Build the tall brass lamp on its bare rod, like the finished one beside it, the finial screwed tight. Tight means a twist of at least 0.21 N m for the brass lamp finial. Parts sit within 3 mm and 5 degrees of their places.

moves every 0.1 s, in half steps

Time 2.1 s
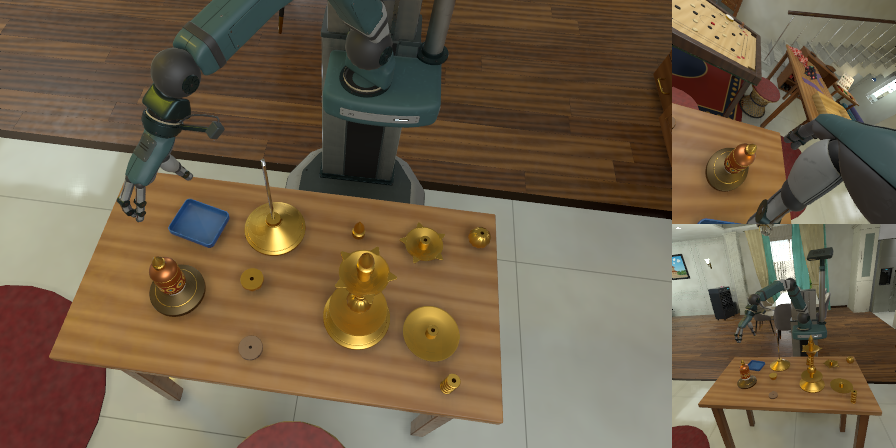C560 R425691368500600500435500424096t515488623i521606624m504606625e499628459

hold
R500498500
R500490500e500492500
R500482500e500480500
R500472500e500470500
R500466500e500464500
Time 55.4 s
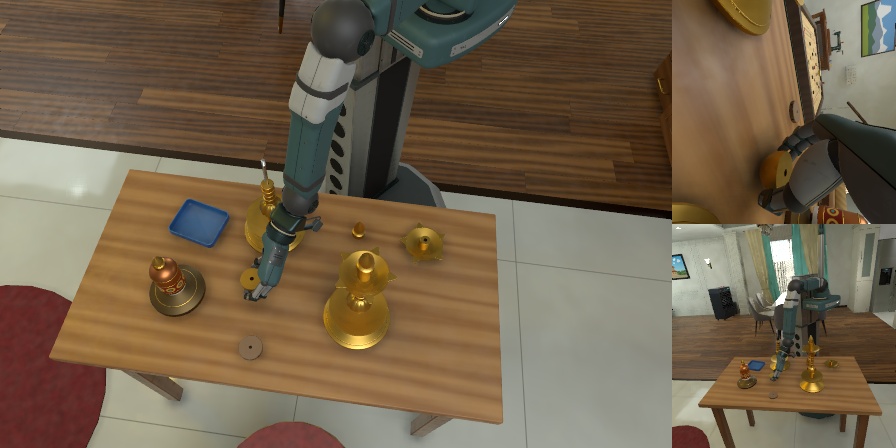C560 R460756353443582501498500400049t515514625i521578626m504577626e506627405

Rt500504500i500495500m500499500
Rt500499500i500495500
Rt500504500i500497500m500497499
Rt501513498i499493498m500494498
R500498500t501522496i499488497m500491498
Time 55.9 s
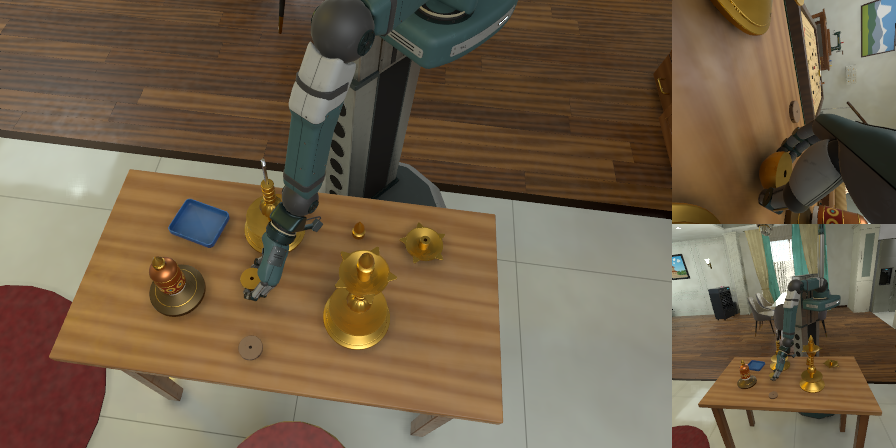C560 R460756353443582501498500400046t515514625i521575626m504576626e506627405

R500490500t502524495i499487497
R500478500i500485497m500490498
R502458501t501523495
R503438505t500523495
R506416508
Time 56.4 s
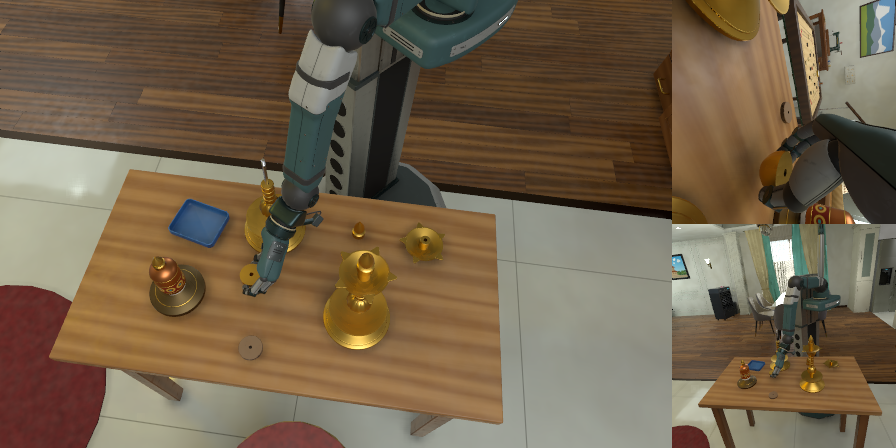C560 R460750353443582501498500400042t517516624i522574625m504575626e507620406

R510400513
R512392520
R514392524
R515392526
R516392528
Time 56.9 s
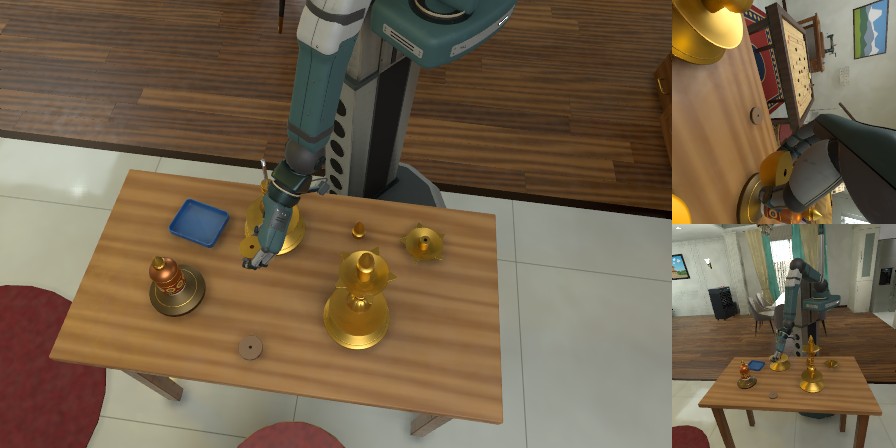C560 R464722358443582501498500400042t517516624i522574625m504574626e512595413

R516392531503500500500
R515392533
R515394536t498523495
R515396538500502500500
R515398548502502501500
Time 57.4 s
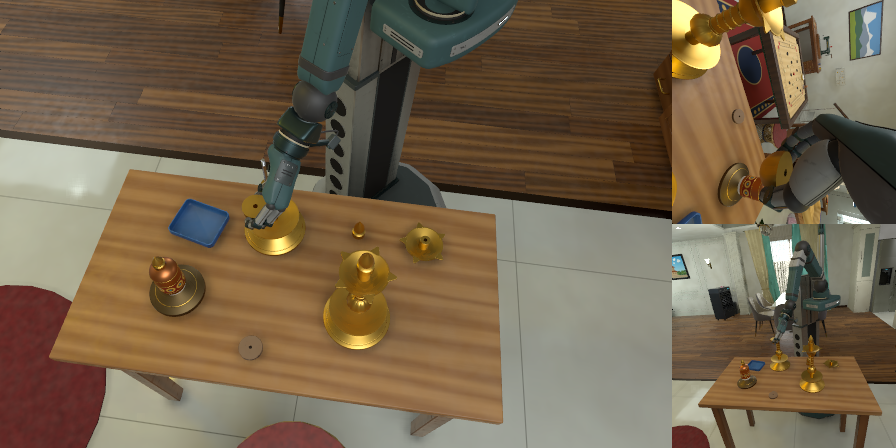C560 R468695367442582502498501400042t515516624i522574625m504575626e523572427

R513406557502504501500
R510420570500506503500
R506438578500508503500
R500466575500512500500
R495492563497514497500
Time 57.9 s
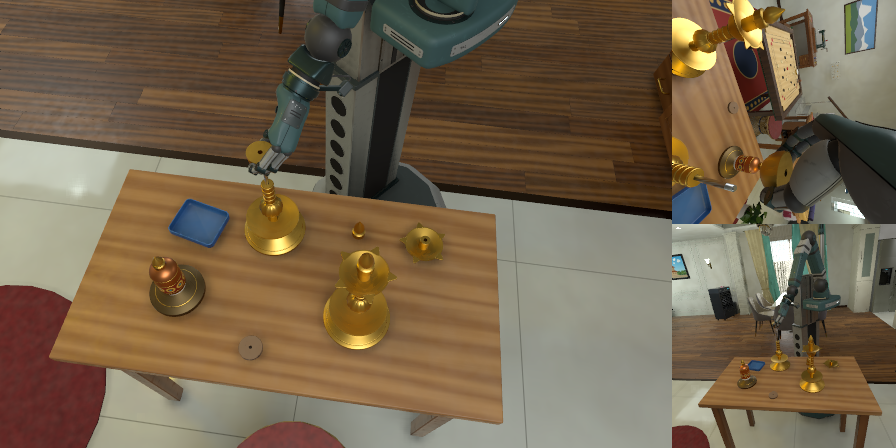C560 R471677384441581506492501400042t515516624i522574625m504575626e534558445

R491510542498512496500
R493514521
R495510509
R499502504500502500500
hold
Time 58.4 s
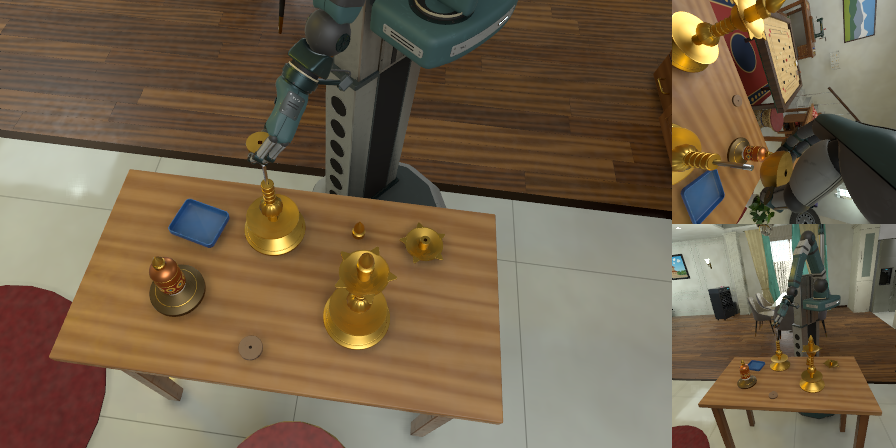C560 R470680389443582508486500401042t515516624i522574625m504575626e532558446

hold
R500506500
R500516500500498503500
R500522500
R500524500t501523495i498486497m501490497
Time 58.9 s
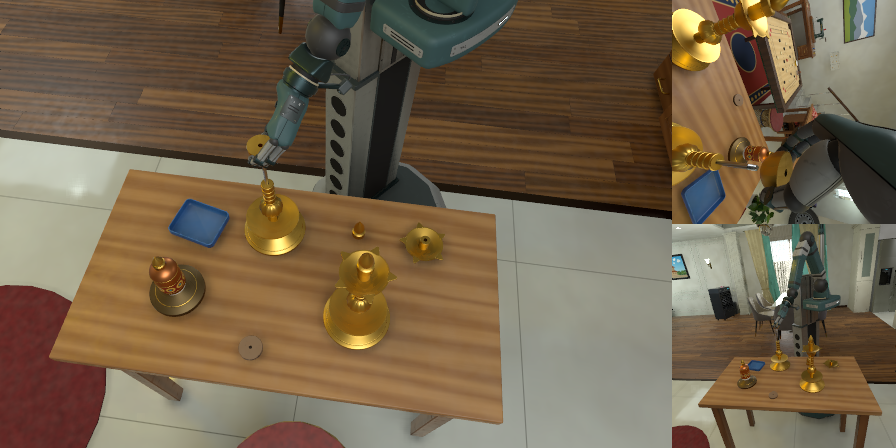C560 R470682389443582508487500401042t515516624i522574625m504575626e530560444

R500520500
R502520501
R502524501
R502532501
R500548500
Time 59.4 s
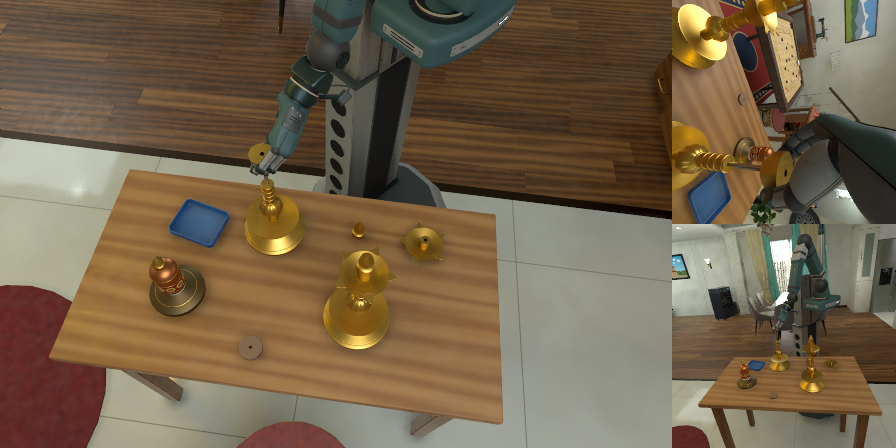C560 R470690389442581508487500401042t515516624i521574625m504575626e526564439

R500562500
R502564501
R502556501
R502538501
R502522501
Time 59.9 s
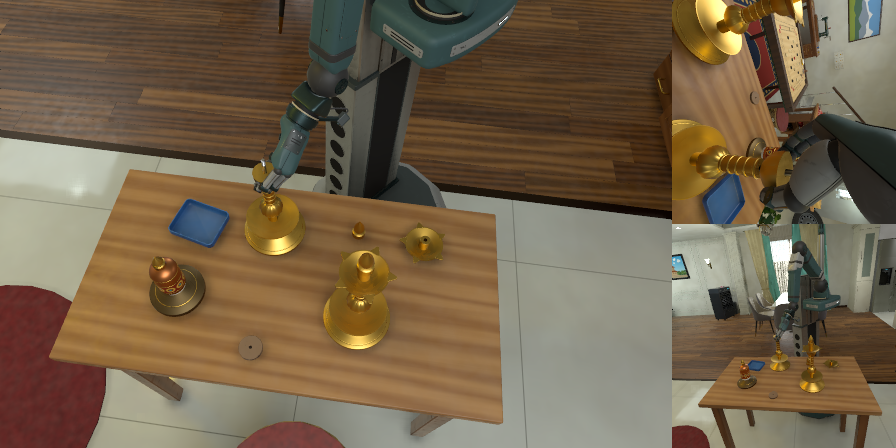C560 R470704389442581508487500401042t515516624i521574625m504575626e516574430

R503510500
hold
hold
hold
R500500500t500517497i500489498m501493498
Rt500506499i500496499m500498499
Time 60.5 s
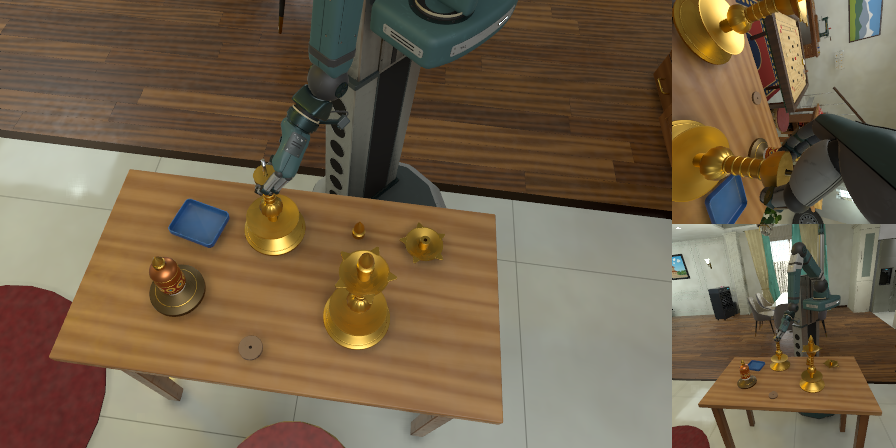C560 R470706389442581508487500401042t515516624i521574625m504575626e516575429

Rt500499500i500501500m500501500
Rt500497500i499503500m500503500
Rt500495500i499505500m500505500
Rt500490500i500513500m500513500
Rt501492500i500511500m500510500
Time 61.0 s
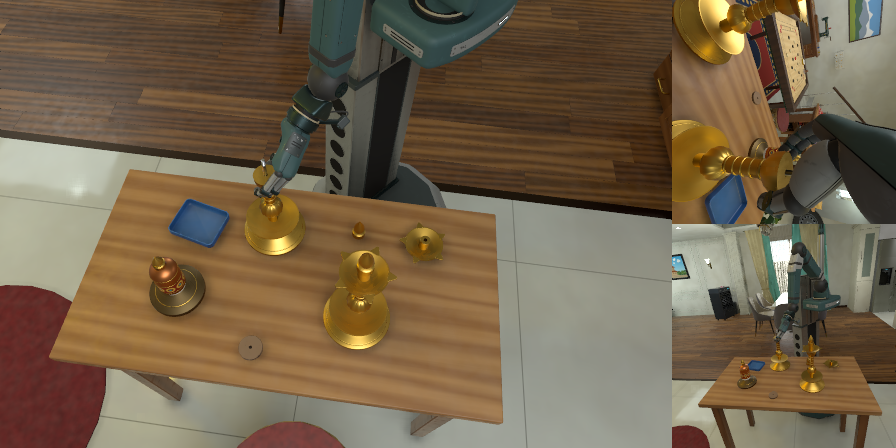C560 R470706389442581508487500401060t515508624i521584625m504584626e516575429

Rt501496500i501507500m500506500
Ri500501500
Rt500501500
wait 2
R502498501
R507494501500498500500
R517488498500496500500
R532482495501494498500
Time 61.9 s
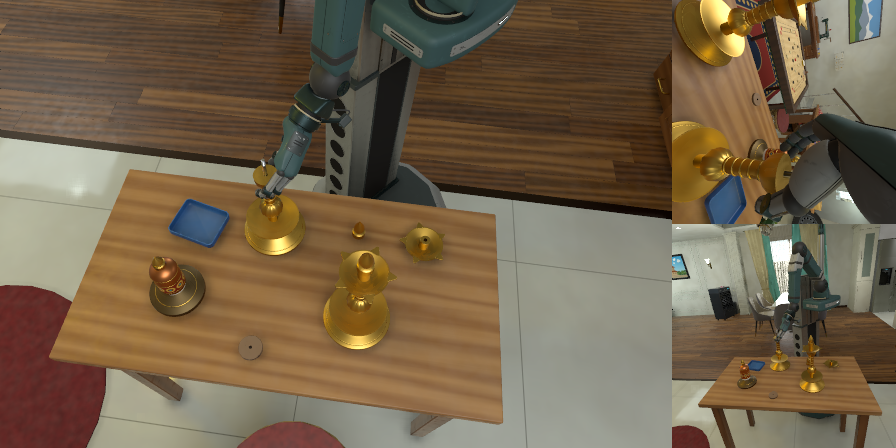C560 R472705389442581507488500401065t515507624i521587625m504587626e517574429

R550478492500492497500
R574486489501490493500
R590500486502488488500
R599518483503486484500
R603530482504488483500
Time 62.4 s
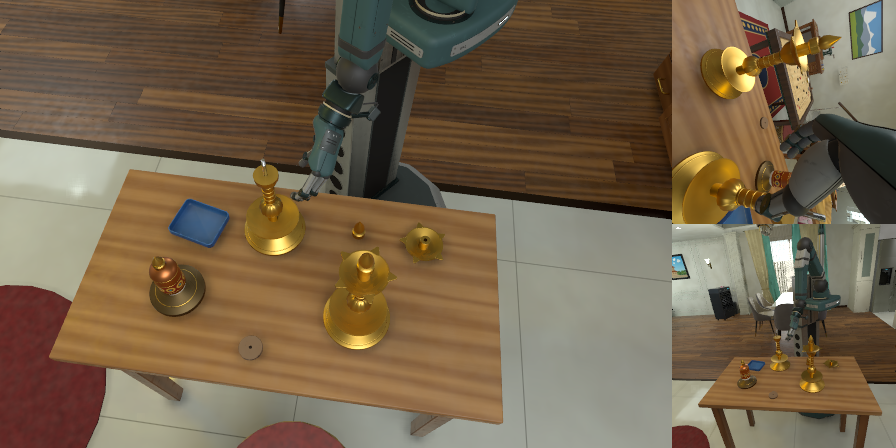C560 R491703387448585503498502400065t515507624i521587625m504587626e526570428

R603536482504486483500
R603538482506486484500
R605538483506484487500
R605538486506482487500
R607536487505480491500
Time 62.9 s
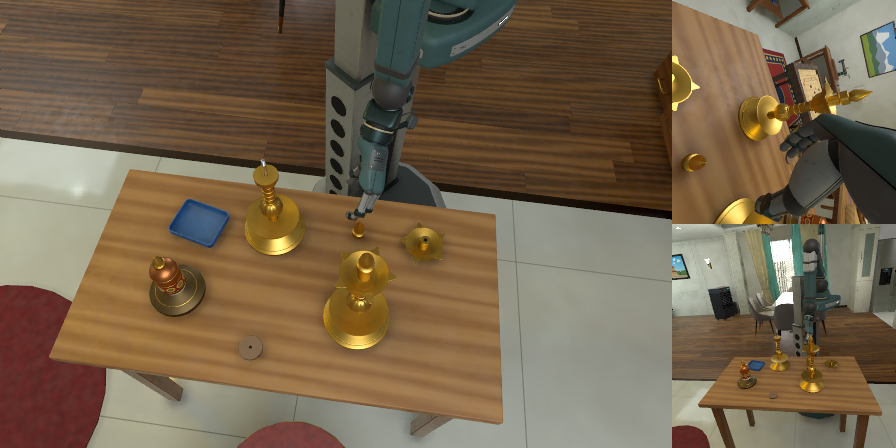C560 R515712383458591501510506401065t515507624i521587625m504587626e535574417

R608534488504476493500
R609536494501474496500
R609536499498472496500
R610540502495472496500
R606546504494474495500
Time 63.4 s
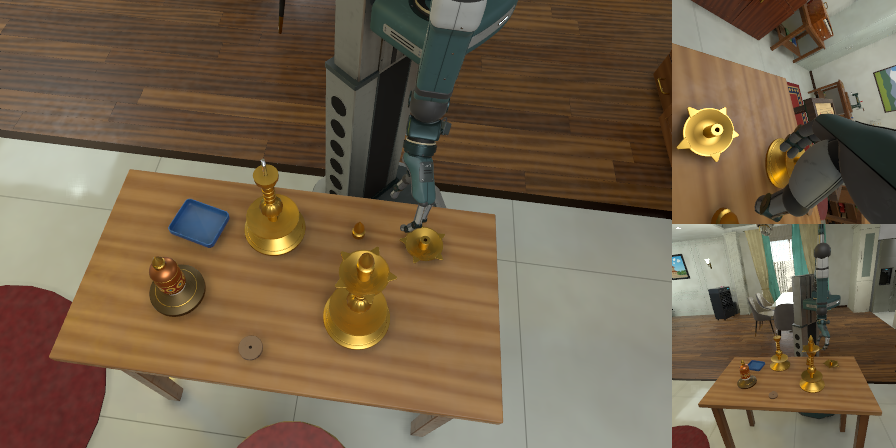C560 R541722382463593494532507405065t515507624i521587625m504587626e549583405

R599552506494478495500
R589556506495480493500
R569558505495486493500
R547554503497492495500
R524542499498496496500
